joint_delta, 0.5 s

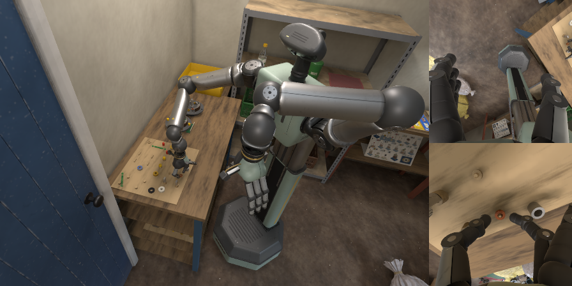R joints 66 42 -97 93 -68 -19 -64, 470 -234 39, -2 -1 -100, -92 -39 2, 28, tips 0 -24 145, 23 101 131, 0 22 147, -23 102 129. L joints 155 32 -138 101 -78 49 -129, 493 266 546, 0 0 -100, 0 -100 0, 126, tips 0 76 145, 23 -74 147, 0 -74 147, -23 -74 147. Torso joints 883. Base. Camera 821 558 1135, -41 -59 -70, -86 51 8

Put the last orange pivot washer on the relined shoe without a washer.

R488494495483517495487498t500501500i500502498m500498500r500501500 B500500500
